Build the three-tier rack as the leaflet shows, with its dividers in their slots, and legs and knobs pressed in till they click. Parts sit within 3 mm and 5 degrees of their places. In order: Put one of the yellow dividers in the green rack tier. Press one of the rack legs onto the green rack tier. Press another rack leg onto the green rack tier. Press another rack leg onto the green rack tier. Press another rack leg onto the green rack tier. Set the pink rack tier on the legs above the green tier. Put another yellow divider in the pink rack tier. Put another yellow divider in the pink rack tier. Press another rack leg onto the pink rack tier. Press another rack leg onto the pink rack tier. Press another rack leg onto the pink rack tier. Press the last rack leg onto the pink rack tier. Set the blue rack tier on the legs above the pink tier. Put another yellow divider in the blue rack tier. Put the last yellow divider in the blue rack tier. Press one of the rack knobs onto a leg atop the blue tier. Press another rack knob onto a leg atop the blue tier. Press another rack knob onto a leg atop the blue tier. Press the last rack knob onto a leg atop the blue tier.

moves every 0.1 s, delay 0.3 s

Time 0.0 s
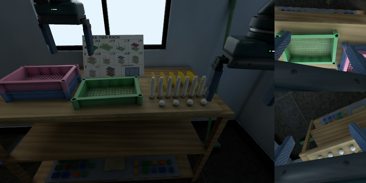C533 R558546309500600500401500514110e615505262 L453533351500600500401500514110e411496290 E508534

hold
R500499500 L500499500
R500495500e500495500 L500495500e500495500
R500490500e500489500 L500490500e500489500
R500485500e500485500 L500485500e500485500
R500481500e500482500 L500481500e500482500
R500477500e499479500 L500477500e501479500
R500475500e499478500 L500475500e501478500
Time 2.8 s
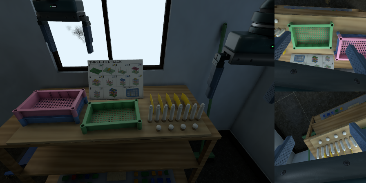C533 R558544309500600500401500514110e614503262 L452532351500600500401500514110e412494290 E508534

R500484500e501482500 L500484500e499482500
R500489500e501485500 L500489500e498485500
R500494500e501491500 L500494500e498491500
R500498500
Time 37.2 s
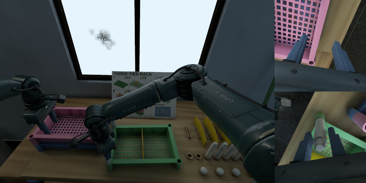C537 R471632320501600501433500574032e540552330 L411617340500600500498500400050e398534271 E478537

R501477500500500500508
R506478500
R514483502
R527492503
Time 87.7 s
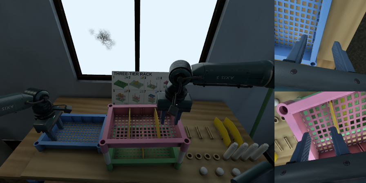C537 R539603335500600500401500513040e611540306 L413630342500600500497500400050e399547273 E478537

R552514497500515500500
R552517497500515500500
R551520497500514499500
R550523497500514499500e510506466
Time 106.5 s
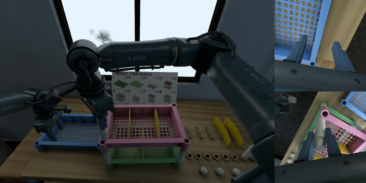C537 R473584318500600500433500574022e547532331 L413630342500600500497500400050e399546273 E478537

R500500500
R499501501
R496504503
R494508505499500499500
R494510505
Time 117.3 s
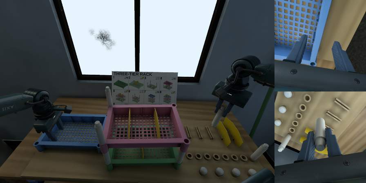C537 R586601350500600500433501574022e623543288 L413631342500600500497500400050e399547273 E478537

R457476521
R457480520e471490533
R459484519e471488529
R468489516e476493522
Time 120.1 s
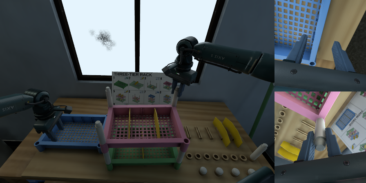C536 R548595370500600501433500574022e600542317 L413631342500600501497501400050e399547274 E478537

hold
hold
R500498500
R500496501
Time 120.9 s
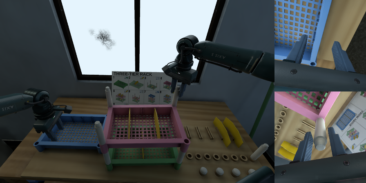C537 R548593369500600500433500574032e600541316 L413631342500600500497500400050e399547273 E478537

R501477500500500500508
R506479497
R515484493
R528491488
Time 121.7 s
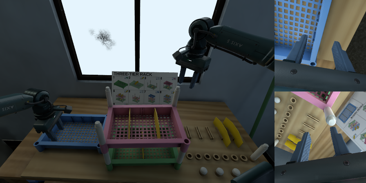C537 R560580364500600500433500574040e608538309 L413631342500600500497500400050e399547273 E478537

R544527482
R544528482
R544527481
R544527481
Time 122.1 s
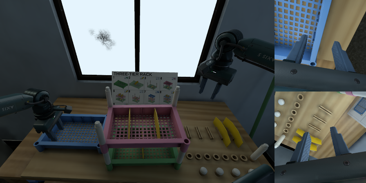C537 R580590356500600500433500574040e620542293 L413631342500600500497500400050e399547273 E478537

R544527482e512506467 Le501500500
R543527482
R543527482
R544527482
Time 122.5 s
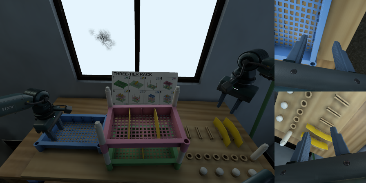C537 R599602347500600500433500574040e627543278 L413630342500600500497500400050e399546273 E478537

R545528481e505501476 Le501500500
R544527482e503503480
R544527482
R543527482
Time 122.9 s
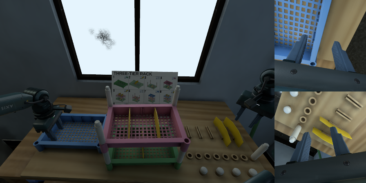C537 R621616338500600500433500574040e630544267 L413631342500600500497500400050e399547273 E478537

R538524484
R529520488
R518515493
R509509497
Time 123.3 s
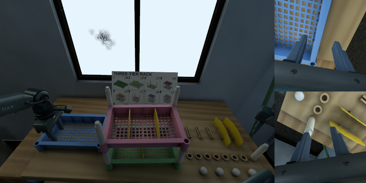C537 R639627330500600499433500574040e631544262 L413631342500600500497500400050e399547273 E478537

hold
hold
hold
hold
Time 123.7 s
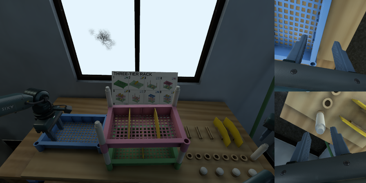C537 R643630329500600500433500574040e631545262 L413631342500600500497500400050e399547273 E478537

R500508499
R499517499
R499522499e499505508
R500522500
R500519500
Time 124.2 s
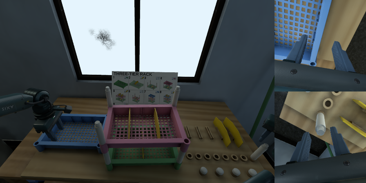C537 R642633328500600499433501574040e630545263 L413631342500600500497500400050e399547273 E478537

R500515500
R500508500
hold
hold
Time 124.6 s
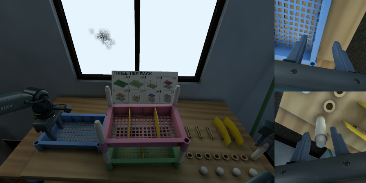C537 R642641328500600499433501574040e630545267 L413630342500600500497500400050e399546273 E478537

R500500500500500500460
hold
hold
hold
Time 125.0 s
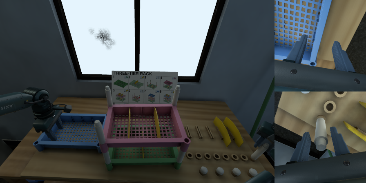C537 R642642328500600500433501574034e630545268 L413630342500600500497500400050e399546273 E478537

hold
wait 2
R500496500
R500490500
R500484500
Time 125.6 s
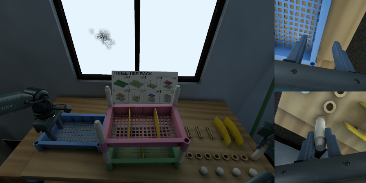C537 R642642328500600499433501574022e630545268 L413630342500600500497500400050e399546273 E478537

R499479499
R492476498
R484476495e501499481
R471476492
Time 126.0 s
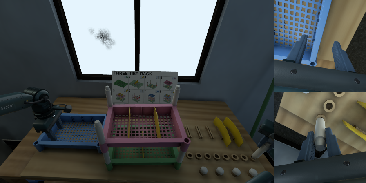C537 R642636328500600500433500574022e630544264 L413630342500600500497500400050e399546273 E478537

R460475490
R454474487
R452474487e500498484
R452474488e501501489
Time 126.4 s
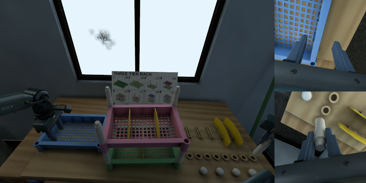C537 R632626326500600500433500574022e631544256 L413630342500600500497500400050e399547273 E478537

R452474489e501501495
R452474491
R452474492
R452474492
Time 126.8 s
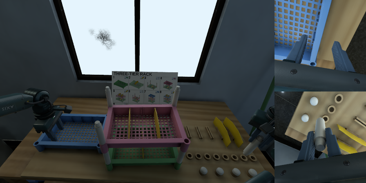C537 R609613320501600500433501574022e631543251 L413631342500600500497500400050e399547273 E478537

R452474493
R452474493e499504526
R452474493e497505534
R452474494
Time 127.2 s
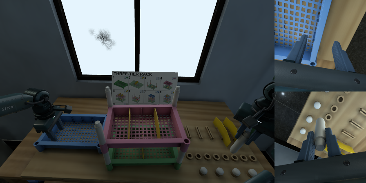C537 R591603317501600500433500574022e631542256 L413631342500600500497500400050e399547273 E478537

R452475496
R453478501
R457482507
R466488510
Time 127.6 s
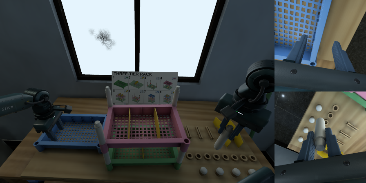C537 R569591315500600500433500574022e628543274 L413630342500600500497500400050e399547273 E478537

R477493509
R488497506
hold
hold
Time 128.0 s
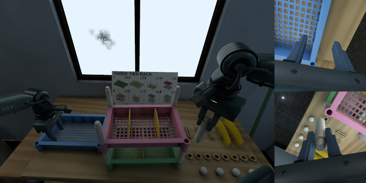C537 R552584318500600500433501574022e621541293 L413631341500600500497500400050e399547273 E478537

hold
hold
R498503502
R496507504
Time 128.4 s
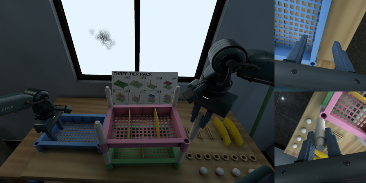C537 R550584319500600500433500574022e620541294 L413630342500600500497500400050e399547273 E478537

R495510505
R495511504
R497511502
R499510500
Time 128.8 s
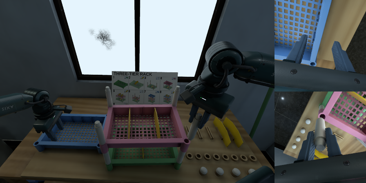C537 R549587321500600500433500574022e619542296 L413631342500600500497500400050e399547273 E478537

R500511500
R500512500
R500512500
R500512499
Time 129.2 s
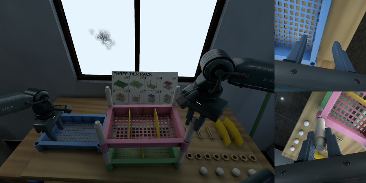C537 R548591321500600500433500574022e618543296 L413631342500600500497500400050e399547273 E478537

R500513500
R500515500
R500516500
hold
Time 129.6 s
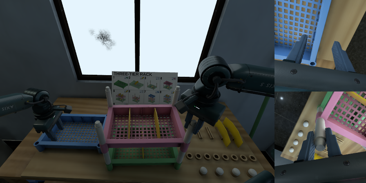C536 R548594321500600500433500574022e619543297 L413631342500600500497500400050e399547274 E478537

hold
R500508500
R500502500499500500510
R499501500
hold
R500499500
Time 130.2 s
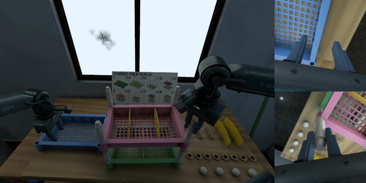C537 R548594321500600500433500574022e618543296 L413631342500600500497500400050e399547273 E478537

hold
R500496500
R500492500
R500487500
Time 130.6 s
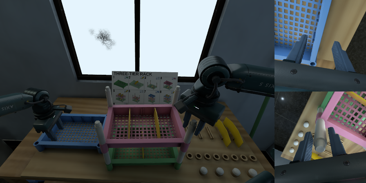C537 R548594321500600499433501574032e618543296 L413630342500600500497500400050e399546273 E478537

R500483500
R500479500
R501477501500500499518
R503479507500499499500
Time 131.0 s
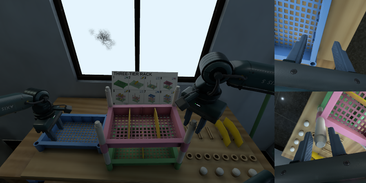C537 R548590321500600500433500574032e618542297 L413630342500600500497500400050e399546273 E478537

R506484514500498500500
R513494522500496500500
R521504528500495500500
R529517521500493500500
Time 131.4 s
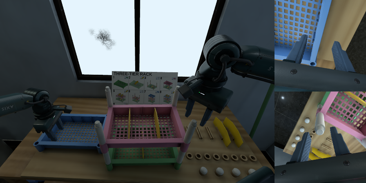C537 R549580323501600500432501574049e617541298 L413630342500600500497500400050e399547273 E478537

R536527511501492500500
R540532504501491500500
R541534501500490500500
R542535500500490500500e513502466 Le501500500
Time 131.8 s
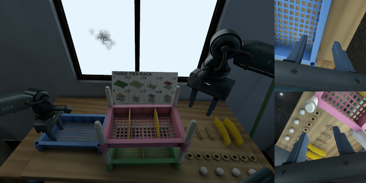C537 R560584332500600499426501567050e622542290 L413631341500600500497500400050e399546273 E478537

R542535500500490500500e512501468
R541534498501491500500e509500472
R541534495500491500500e507498474
R542534492500490500500e505498476
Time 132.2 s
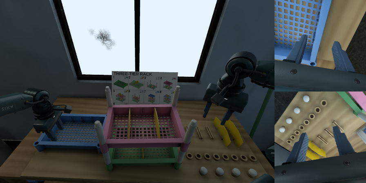C537 R578599333500600499417500556050e628542275 L413630341500600500497500400050e399546273 E478537

R542534491500490500500
R539532491501491500500
R536530491501492500500
R528523493500494500500
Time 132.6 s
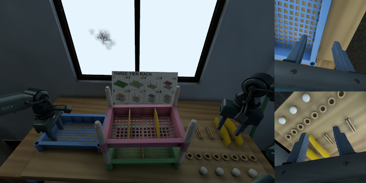C537 R599616329500600499409500541050e630542265 L413630342500600500497500400050e399546273 E478537

R520516495500496500500
R509507498
R503502499500499499500
hold
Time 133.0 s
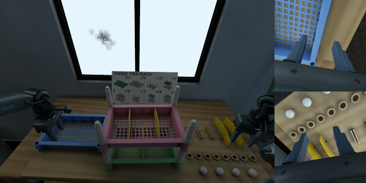C537 R611626326500600500406500533050e631540261 L413630342500600500497500400050e399546273 E478537

hold
L500509500500500500486
L500520500
L500530500
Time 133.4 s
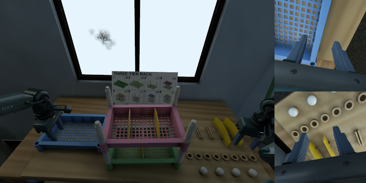C537 R612627326500600500405500532050e631540261 L413630342500600500497500400050e399546273 E478537

L500534500
L501533500
L500527500
L500525500
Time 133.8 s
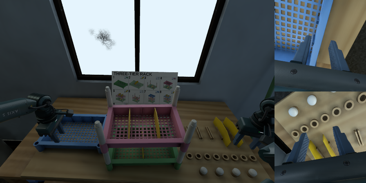C537 R612627326500600500405500532050e631540261 L413640342500600500497500400036e403554275 E478537

L500524499
L500522499
L499518500
L500510500
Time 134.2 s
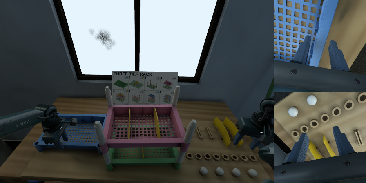C537 R612627326500600500405500532050e631540261 L413652342500600500497500400036e407562276 E478537

L500503500
hold
L500500500500500500464
hold
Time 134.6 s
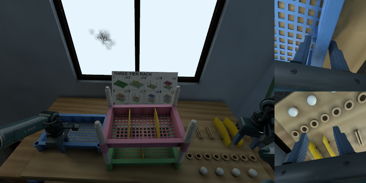C537 R612627326500600500405500532050e631540261 L413659341500600500497500400036e410566276 E478537

hold
hold
hold
hold
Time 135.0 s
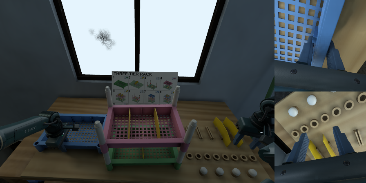C537 R612627326500600500405500532050e631540261 L413659341500600500497500400019e410566276 E478537

L500499500
L500493500
L500486500
R500500500 L500478501
L500474501
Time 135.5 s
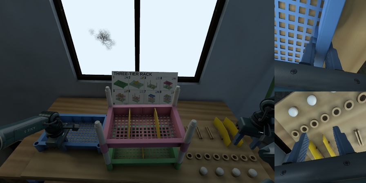C537 R612627326500600500405500532050e631540261 L413658341500600500497500400018e409565276 E478537

L500477501
L500484500
L501492500
hold
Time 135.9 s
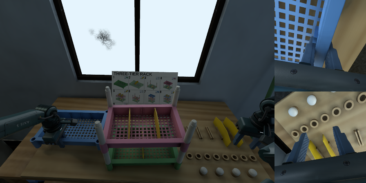C537 R612627326500600500405500532050e631540261 L413648342500600500497500400018e404558275 E478537

hold
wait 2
L500488501
L500476501
L501462500
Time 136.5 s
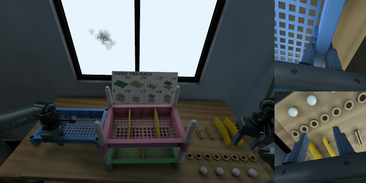C537 R612627326500600500405500532050e631540261 L413646341500600500497500400018e404557275 E478537

L502452500
L501446500
L501445500
L502445500e495467494
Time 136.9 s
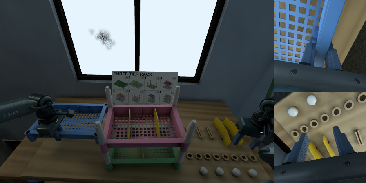C537 R612627326500600500405500532050e631540261 L413631342500600500497500400018e399547273 E478537

L502443500
L502444500
L501445500
L501445500
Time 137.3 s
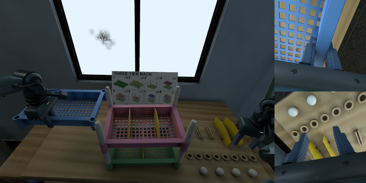C537 R612627326500600500405500532050e631540261 L414606341500600500497500400018e397533270 E478537

L503446500
L509453499501500500500
L518462497
L532477493e508483500
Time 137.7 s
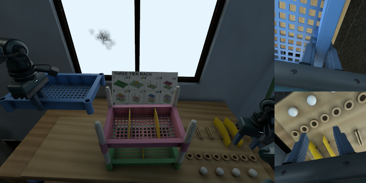C537 R612627326500600500405500532050e631540261 L415582341500600500497500400018e397522268 E478537

L545490490500499500500e510486502
L552497489e512490504
L554499489501499499500e513492506
L555500489e516492508
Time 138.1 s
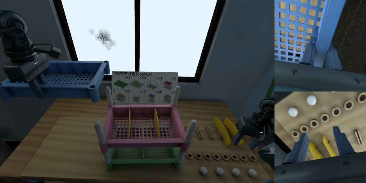C537 R612627326500600500405500532050e631540261 L428571338499600500498500400018e401515268 E478537

L553499489e520492510
L554499489e523493511
L554499489500499499500e525493511
L554499488
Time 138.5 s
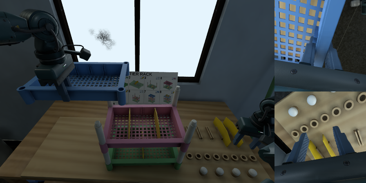C537 R612627326500600500405500532050e631540261 L452571333500600500499500400018e409511271 E478537

L555499488
L555500488501499500500
L553499489
L552499489
